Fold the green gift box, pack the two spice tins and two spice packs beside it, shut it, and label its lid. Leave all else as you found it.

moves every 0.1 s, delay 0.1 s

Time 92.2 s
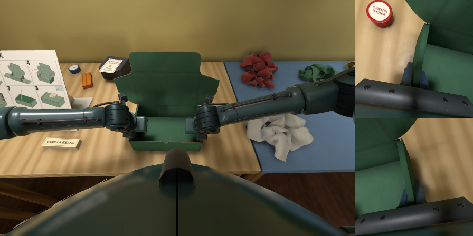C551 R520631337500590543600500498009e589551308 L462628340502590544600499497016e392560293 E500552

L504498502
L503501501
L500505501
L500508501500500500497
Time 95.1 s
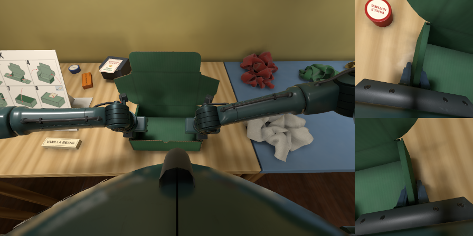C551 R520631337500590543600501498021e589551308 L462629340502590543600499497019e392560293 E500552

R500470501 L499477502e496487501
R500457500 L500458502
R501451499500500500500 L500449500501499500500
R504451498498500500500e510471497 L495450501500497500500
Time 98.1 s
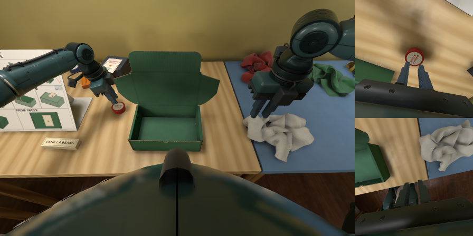C552 R557586320500600500600500500022e621527281 L436617368520598505482499598022e395555297 E500552

hold
L500502500500500500540
L500504500500500500540
L500505500500500500540
L500505500500500500540
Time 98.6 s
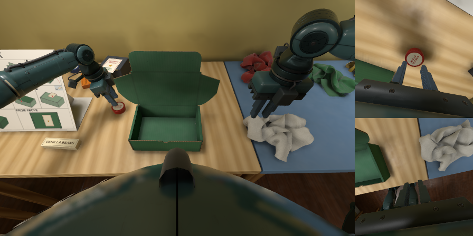C552 R557586320500600500600500500022e621527280 L436618368520598505482499598040e395555297 E500552

L501505500500500500540
L501506500500500500532
L500506500
L500505500
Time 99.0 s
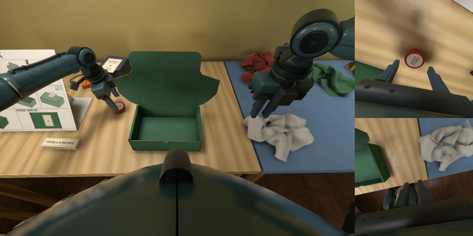C552 R557586320500600500600500500022e621527280 L436620368520598504482499598076e396556297 E500552

L500505500
L500505500
L500505500
L500506500
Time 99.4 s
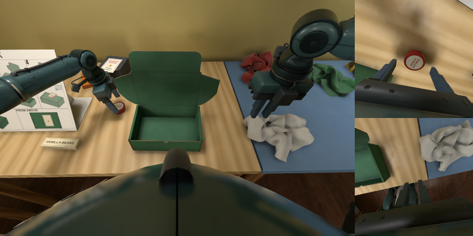C552 R557586320500600500600500500022e621527280 L437622368520598504482499598086e396557297 E500552

L500513500
L500518500
L500513499
L500504500
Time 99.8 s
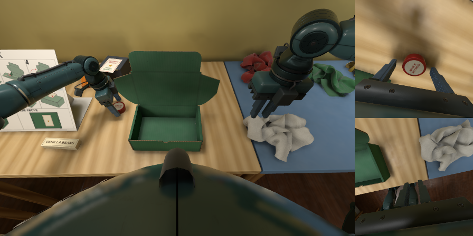C552 R557586320500600500600500500022e621527280 L437628368520598504482499598086e397559297 E500552

hold
L501500500
L500500500500500500466
L500501500
hold
L500501500
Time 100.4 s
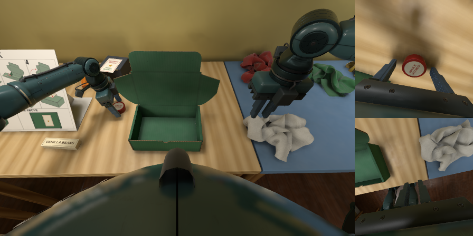C552 R557586320500600500600500500022e621527280 L437628368520598505482499598086e397560297 E500552

L500501500
hold
hold
L500491500e497492501
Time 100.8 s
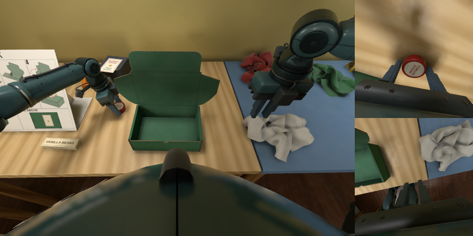C552 R557586320500600500600500500022e621527280 L437629368520598505482499598058e398560297 E500552

L499479500500501500500
L496463504500507501500
L492453504500515502493
L485447498500524503504
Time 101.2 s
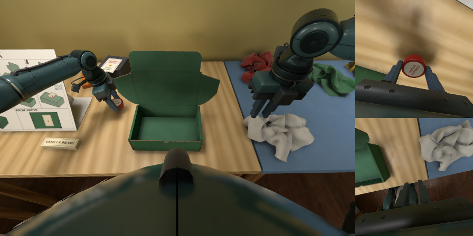C552 R557585320500600500600500500022e621527280 L436620368519598504486499599057e396555297 E500552

L480447488499531503500
L480456474500535503500
L483467462501537504500e474481479
L492478454501537504500
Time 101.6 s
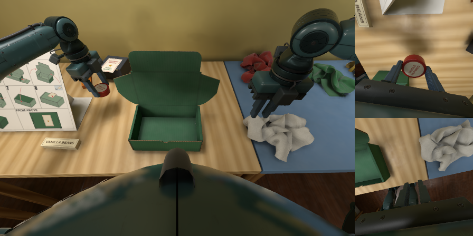C552 R557585320500600500600500500022e621527280 L428598363514599497530498595056e390546295 E500552

L502488450501537503500
R500500500 L517498451501536503500
L532504455502535502500
L545509463502533502500
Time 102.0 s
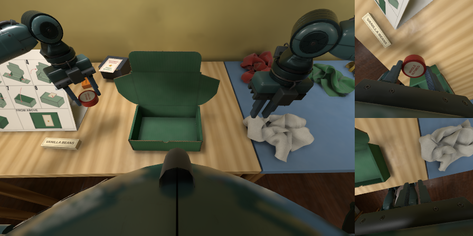C552 R557586320500600500600500500022e621527281 L429592343506600496576499565056e381543285 E500552

L553512472502530501500
L559513482502526500500e524507527
L561513489502523500500e531505532
L561512495502520500500
